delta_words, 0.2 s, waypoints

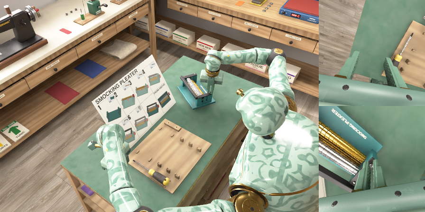R 230 1005 1088, 1 100 0, 97 -1 -25, 8. L -183 913 561, 0 100 0, 49 0 87, 52. Base. Camera 1097, -3 71 70, 100 4 0

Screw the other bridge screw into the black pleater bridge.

R left 2 down 2 cw 31 close 8 L left 1 B500500500
